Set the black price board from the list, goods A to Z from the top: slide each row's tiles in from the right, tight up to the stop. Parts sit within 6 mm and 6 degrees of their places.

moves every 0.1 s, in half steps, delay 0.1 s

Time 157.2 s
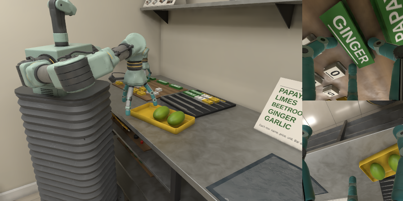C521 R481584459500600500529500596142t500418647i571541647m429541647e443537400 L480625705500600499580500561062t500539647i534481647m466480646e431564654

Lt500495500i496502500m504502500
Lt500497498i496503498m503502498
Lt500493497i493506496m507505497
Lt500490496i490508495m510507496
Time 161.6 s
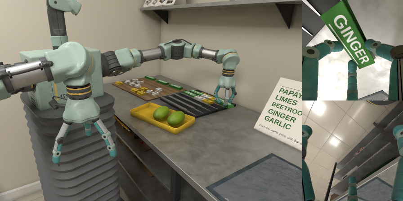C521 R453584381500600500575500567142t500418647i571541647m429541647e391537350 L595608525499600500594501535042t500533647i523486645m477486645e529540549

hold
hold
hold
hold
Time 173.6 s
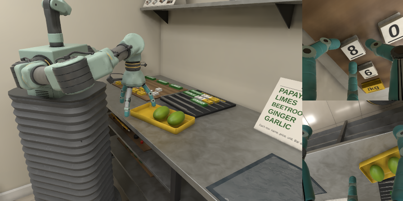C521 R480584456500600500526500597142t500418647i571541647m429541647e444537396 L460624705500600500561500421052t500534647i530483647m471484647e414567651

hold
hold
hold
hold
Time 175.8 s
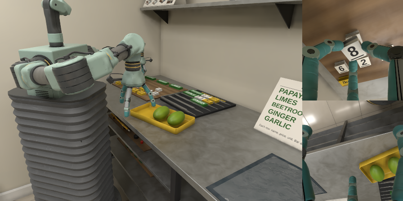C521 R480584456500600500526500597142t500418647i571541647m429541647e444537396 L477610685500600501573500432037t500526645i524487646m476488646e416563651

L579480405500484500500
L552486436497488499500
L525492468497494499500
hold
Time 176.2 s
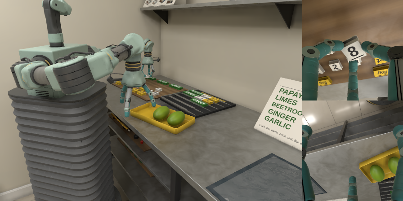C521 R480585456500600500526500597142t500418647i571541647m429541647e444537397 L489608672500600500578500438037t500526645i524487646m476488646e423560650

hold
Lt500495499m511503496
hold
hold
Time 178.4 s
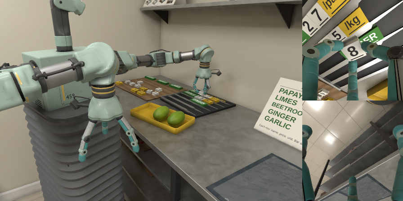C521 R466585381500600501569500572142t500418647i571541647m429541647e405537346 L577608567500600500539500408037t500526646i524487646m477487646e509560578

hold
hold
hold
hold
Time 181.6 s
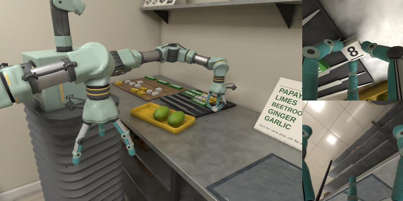C521 R465584381500600500570500572142t500418647i571541647m429541647e405537346 L588622539500600500553500415037t500526646i524486646m476487646e523547564

L479500526
L475498534
L478494531t500496499m511503496
L482494522
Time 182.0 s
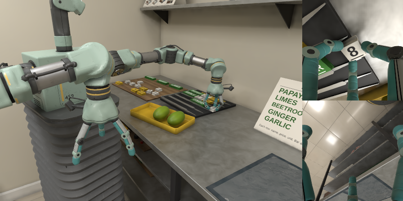C521 R465584381500600500570500572142t500418647i571541647m429541647e405537346 L585623543500600500552500415037t500526646i524486646m476487646e519552569

hold
L495496504
hold
hold
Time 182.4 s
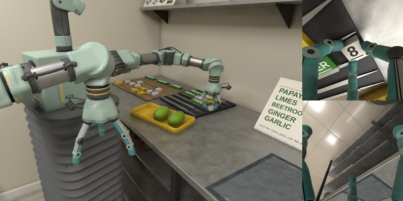C521 R465584381500600500570500572142t500418647i571541647m429541647e405537346 L584622545500600500552500415038t500526646i524486646m476487646e518554570

Lt500497499i492503497m509502497
L494494501503500502500t500499499i497501499m503501499
L496490499513500507500t500501500i501500500m499500500
L497486498522500514500t500502500i502499500m498499500
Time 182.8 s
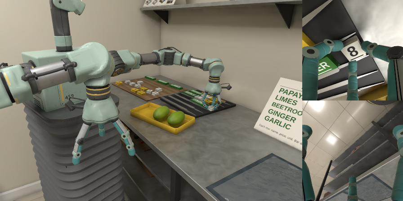C521 R465584381500600500570500572142t500418647i571541647m429541647e405537346 L584623545500600500552500415038t500526646i524486646m476487646e518553570

L500486497532500518500t500503500i502498500m497498500
L496486502536500521500t500504500i503498500m497498500
L482488524532500518500t500506500i504497500m496497500
L467490550522500514500
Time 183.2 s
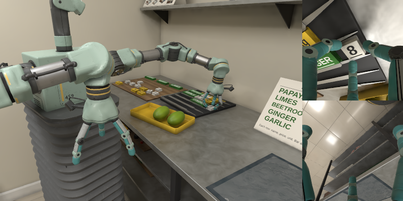C521 R465585381500600500570500572142t500418647i571541647m429541647e405537346 L584621546488597520551523417046t500530646i527484646m473485646e527542557

L453492572
L449494577505500504500e455552569
L457496560t500501500
L471496536
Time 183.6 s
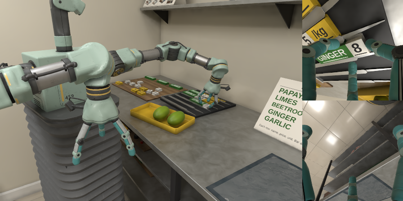C521 R465584381500600500570500572142t500418647i571541647m429541647e405537346 L578620556484595526550530419053t500534646i530482646m470483646e522546565

L487490511
L499482494498500499500
L500472493489500492500
L504460495476502485500
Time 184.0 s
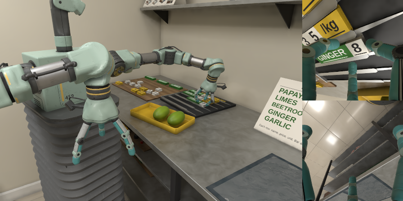C521 R465584381500600500570500572142t500418647i571541647m429541647e404537346 L575619560484595526550531419053t500535646i530482646m470483646e519552569

L517448497462514480500
L535440496456524478500
L549448491467528484500
L547464487481522489500
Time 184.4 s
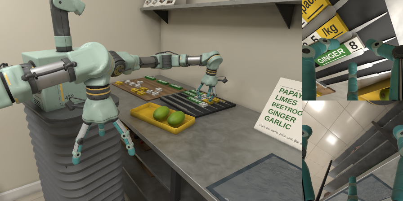C521 R465584381500600500570500572142t500418647i571541647m429541647e405537346 L580611558497600505544506411053t500535646i530482646m470483646e515561573

L533480489494514495500
hold
hold
hold
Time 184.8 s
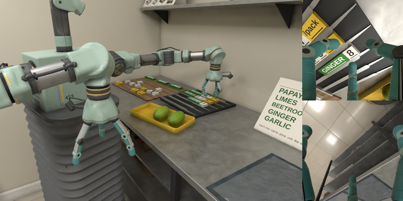C521 R465585380500600500570500572142t500418647i571541647m429541647e405537346 L587608556500600500537500407053t500535646i530482646m470483646e518555570

hold
L494496501501500498500
hold
B500500503
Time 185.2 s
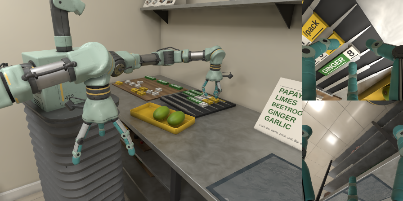C521 R465584381500600500570500572142t500418647i571541647m429541647e405537346 L587608556500600500537500407053t500535646i530482646m470483646e517555570

B498502510
B496504522
L492496504 B493506535
B491507547
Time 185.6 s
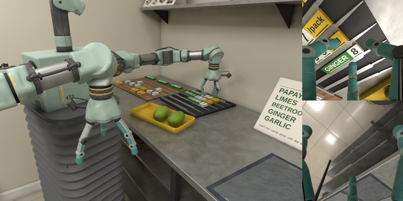C521 R468585384500600500567500574142t500418647i571541647m429541647e411537348 L584608564500600500540500409053t500535646i530482646m470483646e512555578

B489509557
B487510566
B486511574
B485512580
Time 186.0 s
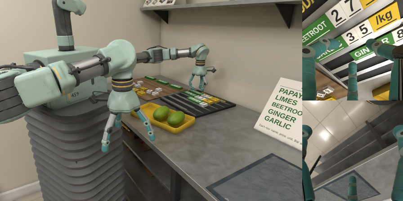C521 R482584402500600500554500584142t500418647i571541647m429541647e433537357 L566608598500600500555500416053t500535646i530482646m470483646e492555601

B484512584
B483513586
B483513586
B484513584
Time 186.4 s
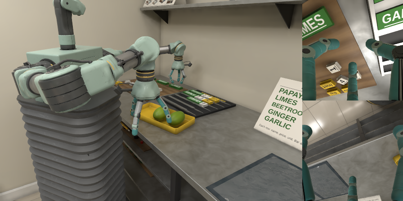C521 R496584429500600500533500594142t500418647i571541647m429541647e458537375 L533608639500600500573500431053t500535646i530482646m470483646e459555626

B484512580
B486511575
B487510567
B489508558
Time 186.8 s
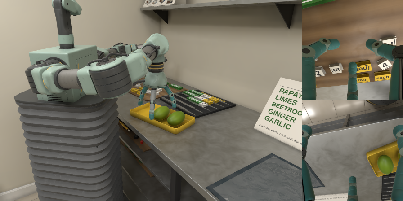C521 R502584457500600500512500599142t500418647i571541647m429541647e477537395 L493608671500600500586500448053t500535646i530482646m470483646e426555641

B491507547
B493506536
B496504524
B498502512
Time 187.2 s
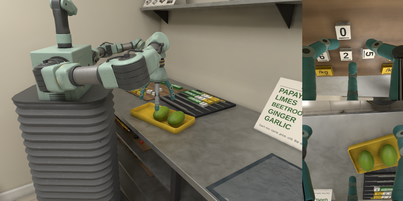C521 R503584472500600500501500600142t500418647i571541647m429541647e484537405 L470608683500600500591500458053t500535646i530482646m470483646e410555646

hold
hold
hold
hold
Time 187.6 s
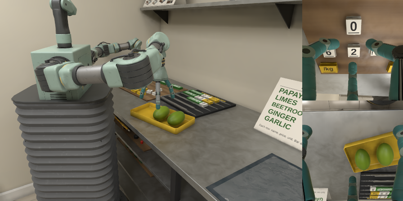C521 R504585475500600500499500600142t500418647i571541647m429541647e485537408 L466608685500600500592500460053t500535646i530482646m470483646e406555647

hold
hold
hold
hold
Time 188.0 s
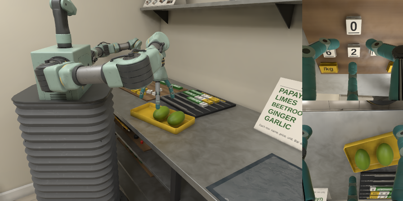C521 R503584475500600500499500600142t500418647i571541647m429541647e485537408 L465608686500600500592500460053t500535646i530482646m470483646e406555647

L507500503500516500500t500499500i499501500
L516504512500536500500t500498500i496502499m504502499
L525510518500558500500t500499500i500501500m500500501
L525514518500568500500t500498500i497502500m504502500
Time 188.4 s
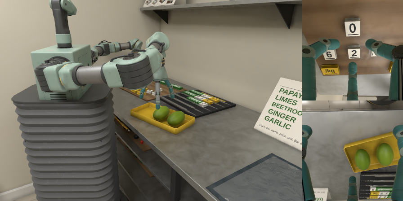C521 R503584475500600500499500600142t500418647i571541647m429541647e485537408 L468609687500600500586500449050t500534646i528483646m472484646e411547646

L520514511500562500500t500501501i501499501m499499501
L509512505500548498500
L502504500500528498500
L495500497
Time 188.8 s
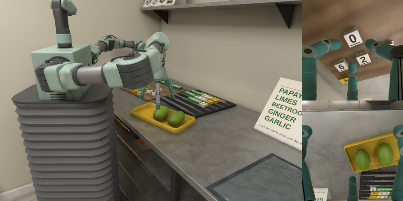C521 R504585475500600500499500600142t500418647i571541647m429541647e485537408 L471612689499600500563500423051t500534647i528483647m472483647e417542645

Li501500500
hold
hold
hold
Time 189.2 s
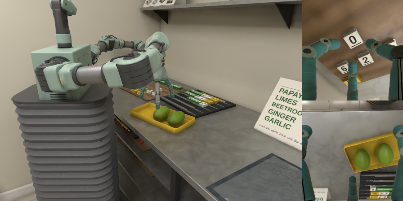C521 R504584475500600500499500600142t500418647i571541647m429541647e485537408 L471612689500600500561500421052t500534647i529483647m471483647e417542645

hold
hold
L493496495
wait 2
L495494497
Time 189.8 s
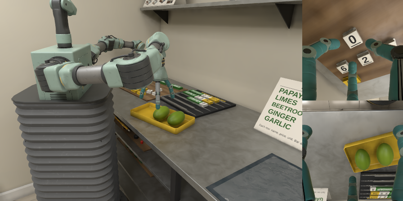C521 R503584475500600500499500600142t500418647i571541647m429541647e485537408 L471612689500600500561500421052t500534647i529483647m471483647e416543645

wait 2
L495516497
L497538496502502500500
L497556496
L497554496
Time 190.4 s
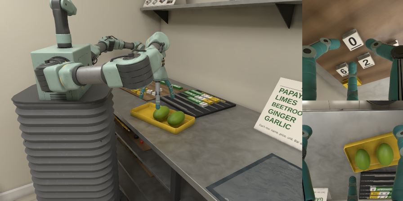C521 R503584475500600500499500600142t500418647i571541647m429541647e485537408 L471618689500600500560501420052t500534647i529483647m471483647e417544645

L497540496
L497526496
L497510496
hold
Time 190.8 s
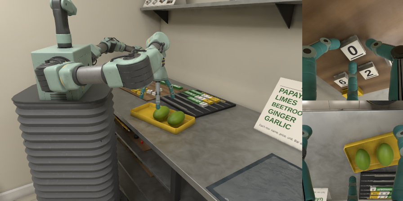C521 R503584475500600500499500600142t500418647i571541647m429541647e485537408 L471625689500600500560501420052t500534647i529483647m471483647e419545645

hold
hold
Lt500491500i493504500m508505500
Lt500497499i497502499m503502499
Lt500494498i492504498m508505498
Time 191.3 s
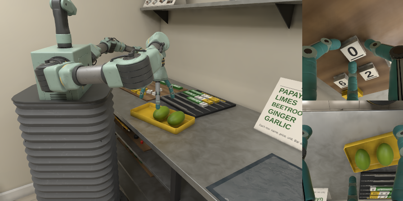C521 R503584475500600500499500600142t500418647i571541647m429541647e485537408 L471625689500600500560500420043t500529647i526485647m475485647e419545645

Lt500495500i496503500m505503500
Lt500497501i501499501m500500501
Lt500501501i499500500m501500500
Lt500499498i493503497m506503497
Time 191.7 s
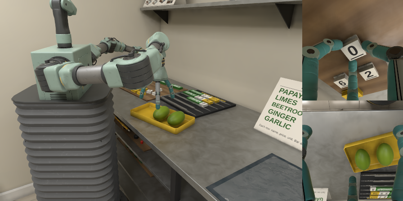C521 R503584475500600500499500600142t500418647i571541647m429541647e485537408 L471624689500600500560500420041t500527647i526485647m475486647e419545645

Lt500495497i489506495m511506495
L497488496t500493497i489506496m511506495
L497472496
L492450487500492498500e475504506
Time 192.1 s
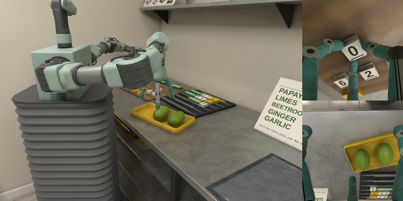C521 R504584475500600500499500600142t500418647i571541647m429541647e485537408 L471623689500600500560501420038t500527646i524487646m477488646e419545645

L487426470500476498500e443524509
L478416451500460498500
L473424435500452500500m510504496
L473446433500454500500
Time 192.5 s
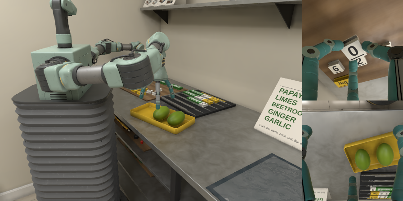C521 R503584475500600500499500600142t500418647i571541647m429541647e485537408 L469613685501600500572499430038t500527646i524487646m477488646e410549646

L480470451500468502500
hold
L492494491
hold
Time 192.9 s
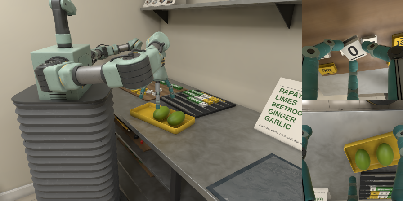C521 R504584475500600500499500600142t500418647i571541647m429541647e485537408 L467608677500600501583500444038t500527646i524487646m477488646e404559646

hold
B501499499
B503496492
B507491480
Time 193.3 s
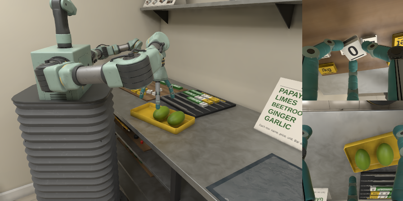C521 R503584474500600500499500600142t500418647i571541647m429541647e485537407 L468608677500600500582500443038t500527646i524487646m477488646e405559646

B512485466
B516479453
B520474442
B523469432
